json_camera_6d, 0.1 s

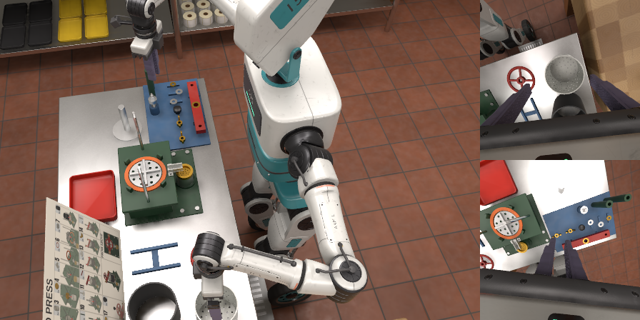R -273 -275 1524, -1 57 82, 28 -79 55, 19. L -60 334 1240, 3 55 83, 3 83 -55, 128. Base. Camera 1409, 1 -57 -82
{"right": {"position": [-0.273, -0.275, 1.524], "rotation": [-0.961, -0.232, 0.149, 0.276, -0.789, 0.549], "gripper": 0.019}, "left": {"position": [-0.060, 0.334, 1.240], "rotation": [0.999, -0.040, -0.004, 0.031, 0.834, -0.551], "gripper": 0.128}, "base": [0.000, 0.000, 0.000]}

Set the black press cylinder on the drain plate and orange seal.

{"right": {"position": [-0.273, -0.275, 1.524], "rotation": [-0.961, -0.232, 0.149, 0.276, -0.789, 0.549], "gripper": 0.020}, "left": {"position": [-0.080, 0.330, 1.270], "rotation": [0.999, 0.039, -0.027, -0.048, 0.823, -0.566], "gripper": 0.128}, "base": [0.000, 0.000, 0.000]}
